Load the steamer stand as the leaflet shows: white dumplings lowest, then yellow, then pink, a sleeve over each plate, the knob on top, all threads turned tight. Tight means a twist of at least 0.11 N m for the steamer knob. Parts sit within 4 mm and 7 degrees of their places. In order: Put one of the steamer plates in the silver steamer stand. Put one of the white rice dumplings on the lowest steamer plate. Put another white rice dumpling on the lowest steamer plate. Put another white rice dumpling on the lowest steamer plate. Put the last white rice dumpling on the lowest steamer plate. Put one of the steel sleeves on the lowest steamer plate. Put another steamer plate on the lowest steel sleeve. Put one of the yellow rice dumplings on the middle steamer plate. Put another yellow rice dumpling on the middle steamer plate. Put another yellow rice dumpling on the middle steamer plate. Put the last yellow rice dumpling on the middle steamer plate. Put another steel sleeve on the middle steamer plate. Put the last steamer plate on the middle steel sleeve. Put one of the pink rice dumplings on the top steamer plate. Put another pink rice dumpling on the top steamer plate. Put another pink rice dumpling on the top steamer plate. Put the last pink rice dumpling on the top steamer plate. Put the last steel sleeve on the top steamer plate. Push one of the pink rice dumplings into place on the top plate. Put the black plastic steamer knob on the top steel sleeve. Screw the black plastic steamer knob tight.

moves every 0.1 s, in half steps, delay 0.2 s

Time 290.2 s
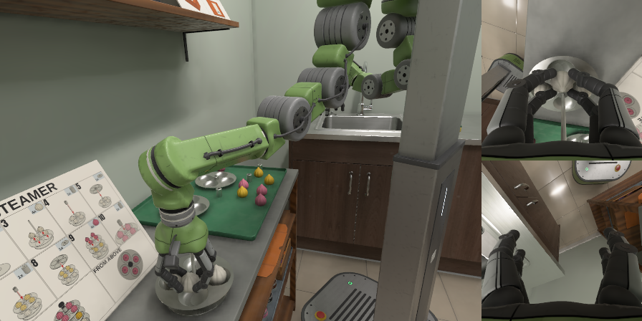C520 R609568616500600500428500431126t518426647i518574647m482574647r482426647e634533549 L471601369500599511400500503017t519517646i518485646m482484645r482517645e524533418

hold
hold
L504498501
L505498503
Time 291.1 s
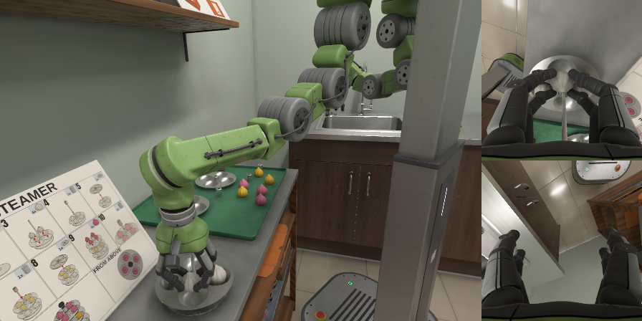C520 R609568616500600500428500431126t518426647i518574647m482574647r482426647e634533549 L471601370500599511400500503017t518517645i518484646m482484645r482517645e525533418

L504530501
L502520500i500501500m500501500r500499500
L500508500i499500500r499500500
L502502502t501500500m499500500
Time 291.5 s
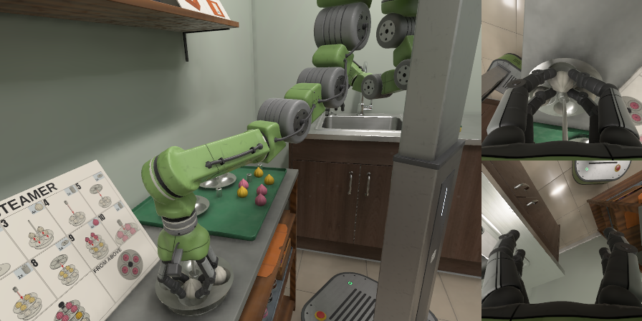C520 R609568616500600500428500431126t518426647i518574647m482574647r482426647e634533549 L471606370501599511400500503017t518517646i518484646m482484645r482517646e524534418

hold
hold
hold
hold
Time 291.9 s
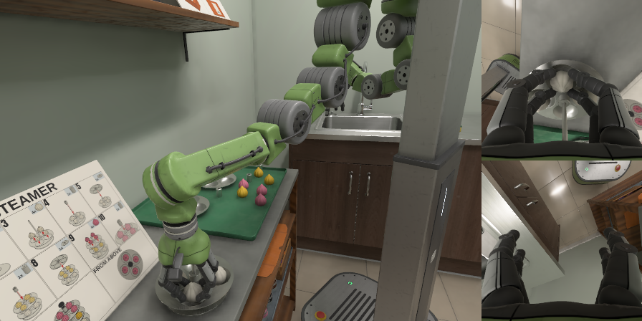C520 R609568616500600500428500431126t518426647i518574647m482574647r482426647e634533549 L471607370500599511400500503018t519517646i518483646m482483646r482518646e525535418

Li500499500m500499500r500501500
Lt500501500i500498500r500502500
Lt500503500i500497500m500498500r500503500
Lm500497500
Li500497500
Lt499502500i500497500m500497500
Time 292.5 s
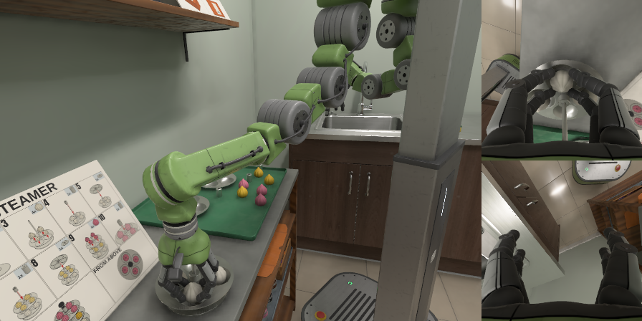C520 R609568616500600500428500431126t518426647i518574647m482574647r482426647e634533549 L471607370500599511400500503022t519519646i518481646m482482646r482520646e525535418

L502494500t499502501m500498501r500501501
L502474500
L500454500r500501501
L498446500500498500500r500501500
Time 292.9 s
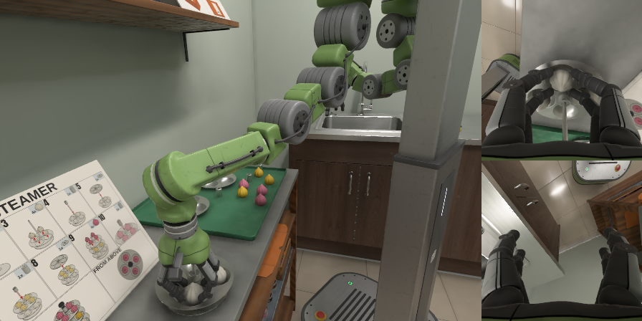C520 R609568616500600500428500431126t518426647i518574647m482574647r482426647e634533549 L471605370500599511400500503028t518522647i518478646m482478646r482522646e525534418

L489448504502498500500
L462462506504496499500
L437476511508494500500
L433486520508492500500
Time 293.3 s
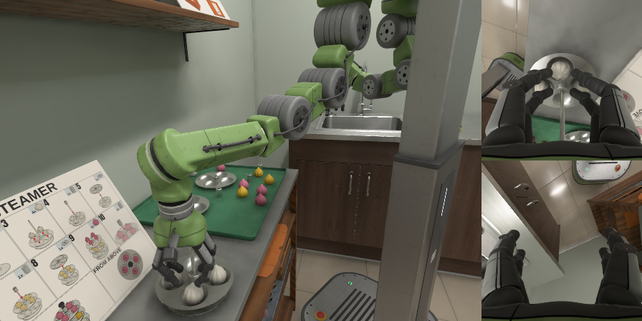C520 R609568616500600500428500431126t518426647i518574647m482574647r482426647e634533549 L469595370500599511400500502028t518522647i518478646m482478647r482522647e522529417

L439490531506488501500
L449492541504486501500
L458492553502486502500
L464492577502482502500
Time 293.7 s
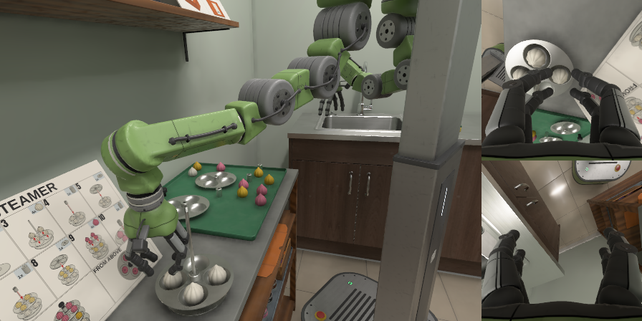C520 R609568616500600500428500431126t518426647i518574647m482574647r482426647e634533549 L454593375499599517400500494028t518522647i518478646m482478647r482522647e512521415

L473494597504478501500m500499500
L480498612504476501500
L487498619504474501500
L495500619502474502500
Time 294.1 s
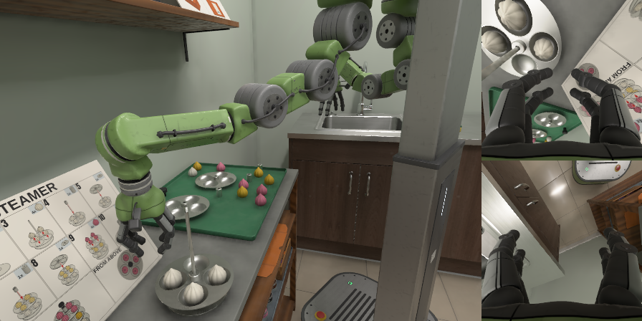C520 R609568616500600500428500431126t518426647i518574647m482574647r482426647e634533549 L446592394496598519402500479028t518522647i518478646m482478647r482522647e513530427

L499500618502474502500
L501502618504474501500
L501502618504474499500
L500504620502476500500
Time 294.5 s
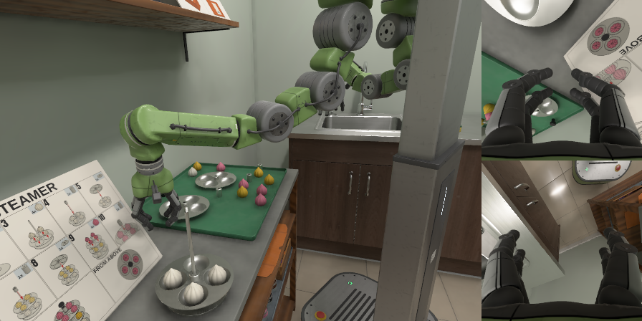C520 R609568616500600500428500431126t518426647i518574647m482574647r482426647e634533549 L444592423491598518409499458028t518522647i518478646m482477647r482522647e520542442

L500506620502476500500
L500506620502474500500
L500504622502474500500
L500506622502474502500
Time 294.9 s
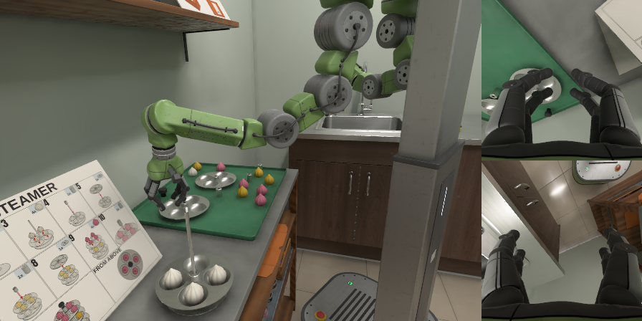C520 R609568616500600500428500431126t518426647i518574647m482574647r482426647e634533549 L444594447488598517418500443028t518522647i518478646m482477647r482522647e525548455

L500506622502474502500
L500506622502474500500
L500504620500474500500
L498506621500474500500
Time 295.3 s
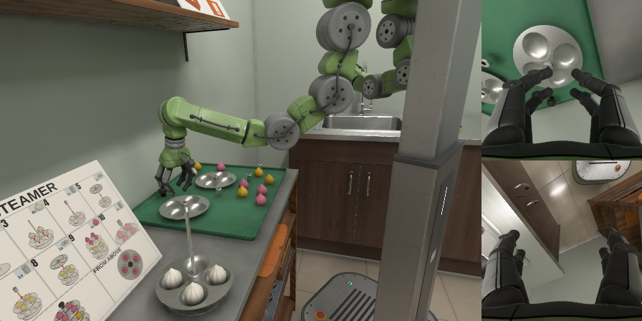C520 R609568616500600500428500431126t518426647i518574647m482574647r482426647e634533549 L443595477484598514433500426028t518522647i518478646m482477647r482522647e528552465

L500508620502474500500
L500506620502476502500
L500506620502476502500
L500508620502474500500
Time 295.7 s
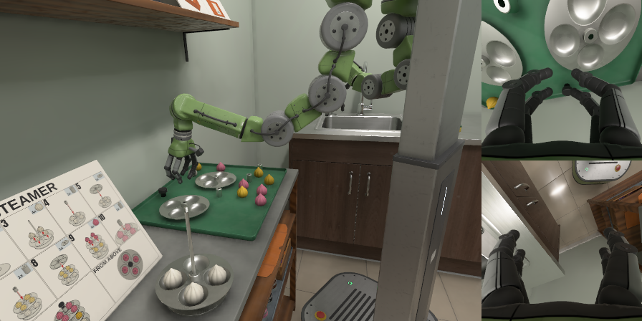C520 R609568616500600500428500431126t518426647i518574647m482574647r482426647e634533549 L442597501482598511446500416028t518522647i518478646m482477647r482522647e526551476

L498508621502474500500
L498510623500474502500
L499510618500476502500
L499512604502478500500
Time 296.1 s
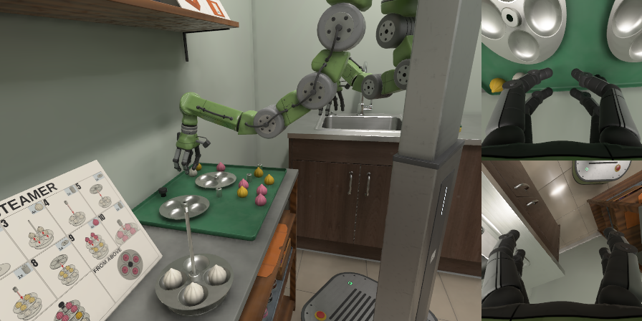C520 R609568616500600500428500431126t518426647i518574647m482574647r482426647e634533549 L442599528481598507463500407028t518522647i518478646m482477647r482522647e521546490

L499514586502480500500
L500516553502488502500
L500516522502496502500
L500510502
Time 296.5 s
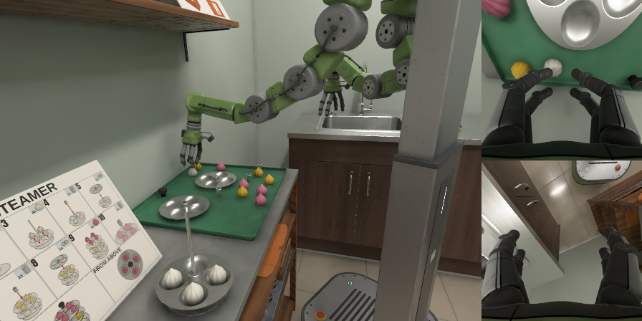C520 R609568617500600500428500431126t518426647i518574647m482574647r482426647e634533549 L441603551480598504479499402028t518522647i518478646m482477647r482522647e516537502

L501502496
L501500496
hold
hold
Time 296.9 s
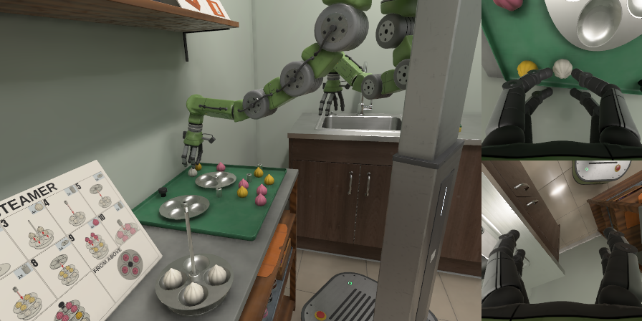C520 R609568616500600500428500431126t518426647i518574647m482574647r482426647e634533549 L441605551479598504479500402028t518522647i518478646m482477647r482522647e516537503

hold
hold
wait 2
L502498498
L501498496
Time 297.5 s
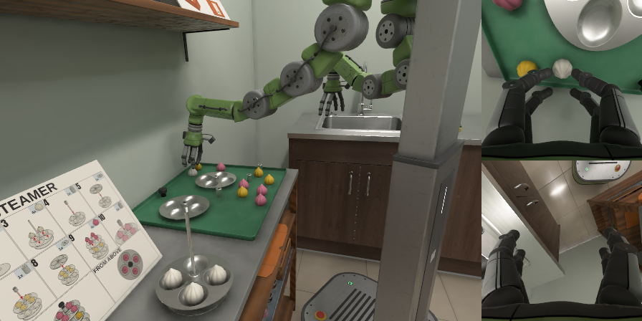C520 R609568616500600500428500431126t518426647i518574647m482574647r482426647e634533549 L441605551479598504479500402028t518522647i518478646m482477647r482522647e516537503

hold
hold
hold
L504520497t500503500i500497500m500498500r500503500
L504542497
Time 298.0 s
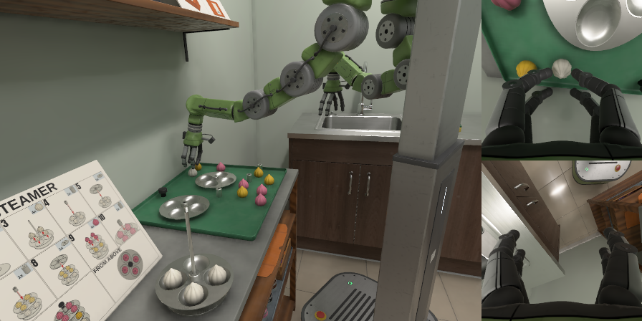C520 R609568616500600500428500431126t518426647i518574647m482574647r482426647e634533549 L441605551479598505479500402028t518522647i518478646m482477647r482522647e516537502

L504544497r500502500
L502532498
L502516498
hold
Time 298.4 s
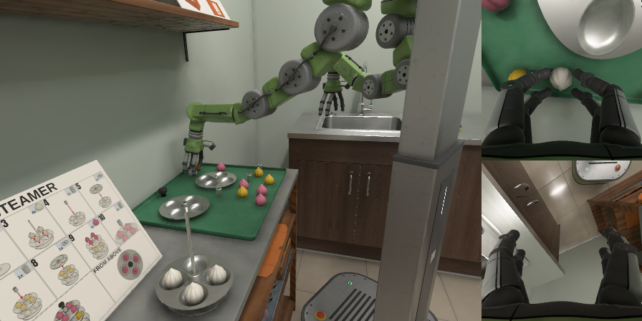C520 R609568616500600500428500431126t518426647i518574647m482574647r482426647e634533549 L441614551480598504479500402034t518525647i518475646m482475647r482525647e515537503

hold
hold
hold
Lt500497500i500502500m500503500r500497500
Lt500491500i500508500m500509500r500492500
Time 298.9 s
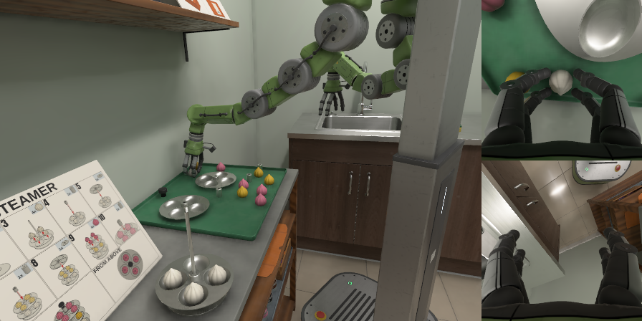C520 R609568616500600500428500431126t518426647i518574647m482574647r482426647e634533549 L441614551479598504479500402033t518524647i518475646m482476647r482525647e515537503

Lt500487500i500511500m500513500r500488500
Lt500489500i500511500m500512500r500488500
Lt500498499i500501500m500503499r500499500
Lt500495497i500506497m500507496r500496497
L502496500
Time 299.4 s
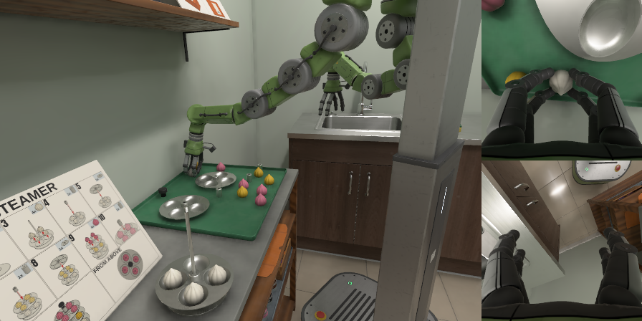C520 R609568616500600500428500431126t518426647i518574647m482574647r482426647e634533549 L441614551479598504479500402021t518517648i518481648m482482648r482517648e515537503

L502476500t500497498i500505498m500504498r500497498
L502452498500498500500i500504499
L503440493
L505440485500496500500t500497499r500497499
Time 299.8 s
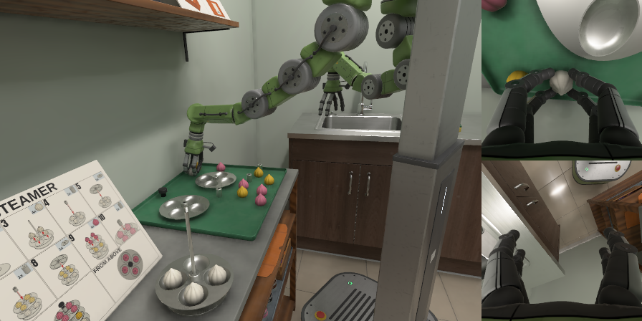C520 R609568616500600500428500431126t518426647i518574647m482574647r482426647e634533549 L441611551479598504479500402020t518517647i518481646m482483646r482517646e516537502

L510452457500486498500t500496499m500504499r500496499
L514470426500476498500i500505498
L519482400500468498500
L522488383499462496500
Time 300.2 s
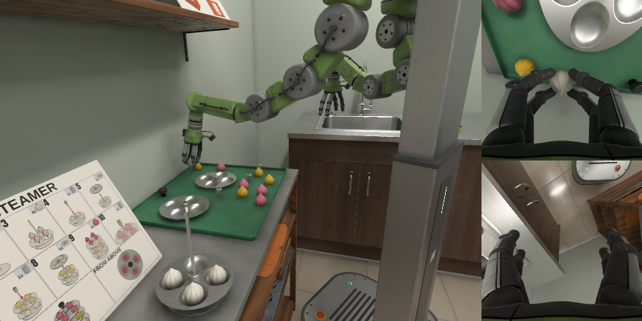C520 R609568616500600500428500431126t518426647i518574647m482574647r482426647e634533549 L443600545480598503487500401019t519517646i518482646m482483646r482517646e520542497

L522492375499460496500
L522496375499460496500
L522498377499458496500
L522498377499458496500
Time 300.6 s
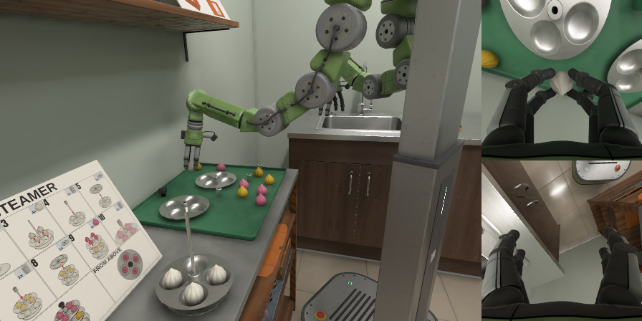C520 R609568616500600500428500431126t518426647i518574647m482574647r482426647e634533549 L447597519481598498515501401018t519516646i518483646m482484646r482516646e527551484

L522498375497458496500
L522498375497458496500
L522498375500460498500
L522498375500460498500
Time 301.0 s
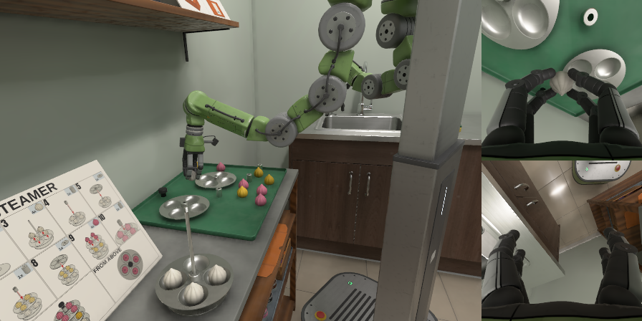C520 R609568616500600500428500431126t518426647i518574647m482574647r482426647e634533549 L452597493485599493545501410018t519516646i518483646m482484646r482516646e533555473

L524500377499458496500
L524500375499458496500
L522500375500460498500
L522498375502460498500
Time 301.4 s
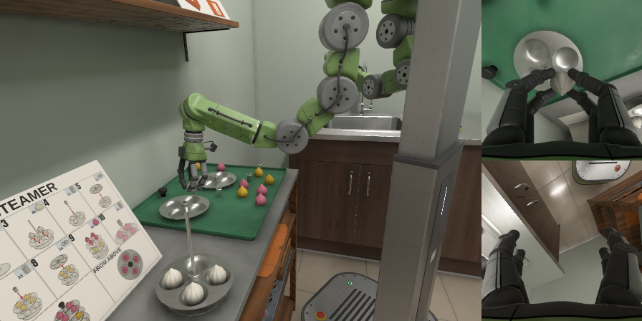C520 R609568616500600500428500431126t518426647i518574647m482574647r482426647e634533549 L457597462490599490572500431018t519516646i518483646m482484646r482516646e538557465

L524498377502458498500
L524498375500458498500
L522500377500460498500
L522500377500460500500
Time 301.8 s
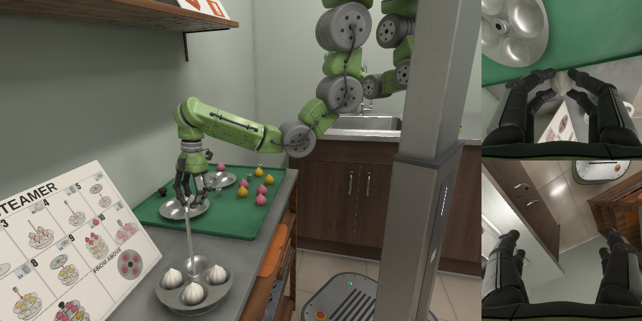C520 R609568616500600500428500431126t518426647i518574647m482574647r482426647e634533549 L462597435494599489590500457018t519516646i518483646m482484646r482516646e538557457

L522500377500460500500
L523502381502462500500
L521504392502464500500
L519508411500470500500
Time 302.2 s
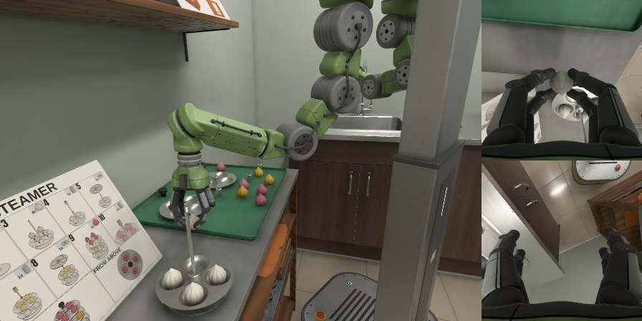C520 R609568616500600500428500431126t518426647i518574647m482574647r482426647e634533549 L467597408498599490599500485018t519516646i518483646m482484646r482516646e535555447

L511514445498482500500
L507516474498492500500
L503510493
Li501502499m501502499r501499499
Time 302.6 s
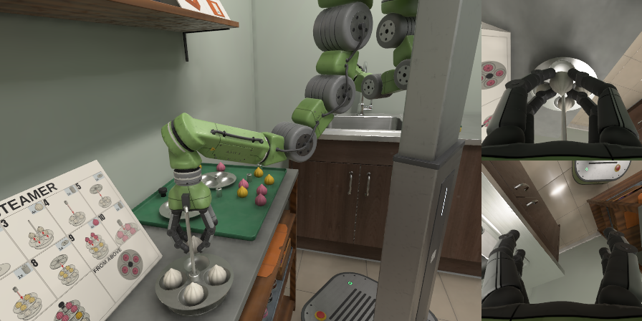C520 R609568616500600500428500431126t518426647i518574647m482574647r482426647e634533549 L469600395500600490600500500018t519516646i518483646m482484646r482516646e533554441

Li501502499m501502499
Li501502499m501502499
L504498499t499498499i501503499m501502499r501498500
hold
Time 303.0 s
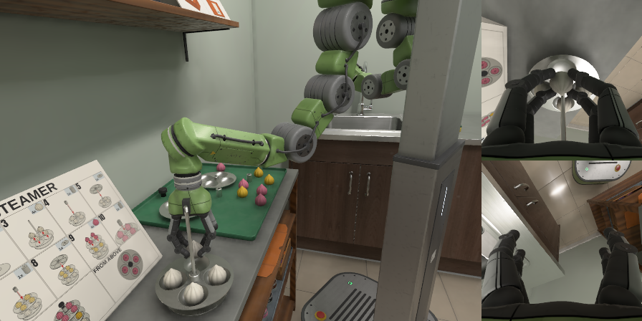C520 R609568616500600500428500431126t518426647i518574647m482574647r482426647e634533549 L469601395500599490600500501018t519516646i518482646m482484646r482517645e533554441

hold
hold
hold
hold
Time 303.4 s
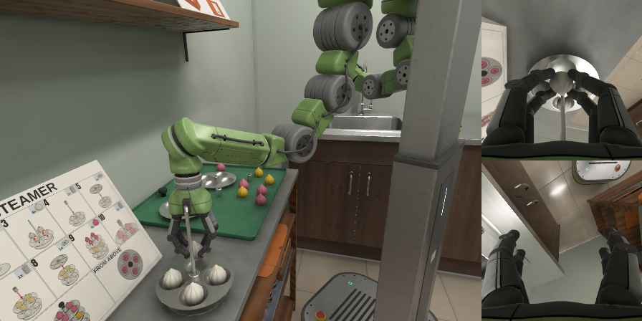C520 R609568616500600500428500431126t518426647i518574647m482574647r482426647e634533549 L469601395500599490600500501018t518516646i518482646m482484646r482517646e533554441

L503498504
hold
hold
L504496499
hold
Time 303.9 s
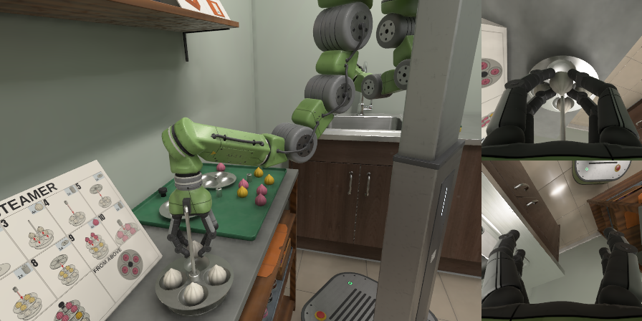C520 R609568616500600500428500431126t518426647i518574647m482574647r482426647e634533549 L469601395500599490600500501018t518516646i518482646m482484646r482516646e534554441

L502500500
L502514500
L502526500
L502528500i501502500m501501500r501499500
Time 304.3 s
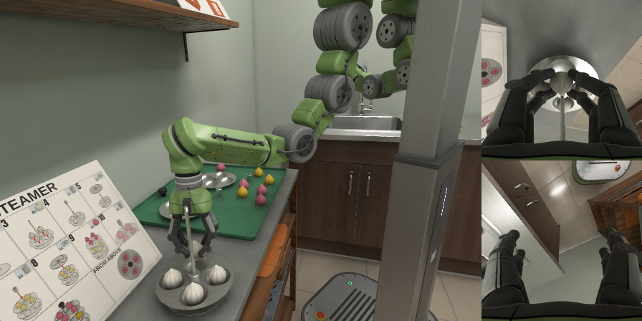C520 R609568616500600500428500431126t518426647i518574647m482574647r482426647e634533549 L469603395500599490600500501018t518516646i518482646m482484646r482516646e534555441

L502520500i501502500m501501500r501499500
L502510500t500499500i501502500m501501500r501499500
L502502500m501501500
Lm501501500
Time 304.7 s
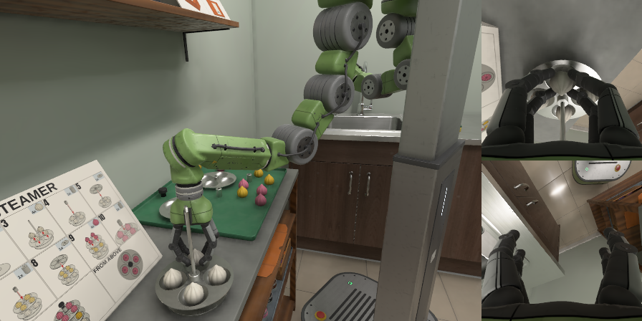C520 R609568616500600500428500431126t518426647i518574647m482574647r482426647e634533549 L469607395500599490600500501019t518516646i518482646m482483646r482517646e534556442

Lr501500499
Li500501500
Lt500499500m500501500r501500500
Lt500501500i500499500m500499500
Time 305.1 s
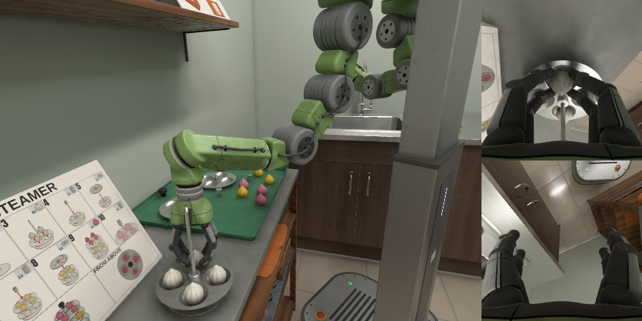C520 R609568616500600500428500431126t518426647i518574647m482574647r482426647e634533549 L469607395500599490600500501019t518517646i518482646m482483646r482517646e534556442

Lt500502500i500499500m500498500r500501501
Lt500503500i500498500m500497500r500502500
Lt500503500i500497500m500497500r500503500
Lm500497500r500503500
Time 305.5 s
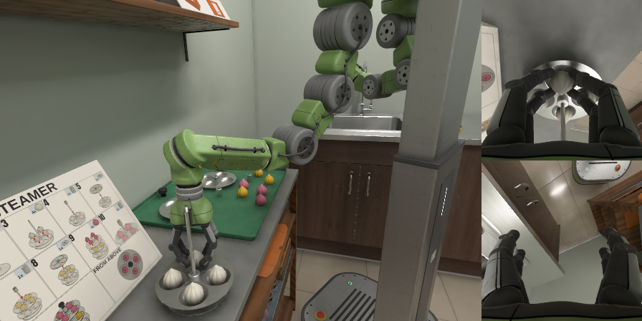C520 R609568616500600500428500431126t518426647i518574647m482574647r482426647e634533549 L469607395500599490600500501022t518519647i518481646m482482647r482518646e534556442

Lt500502500r500503500
L502494500
L502476500m500499500
L502454500
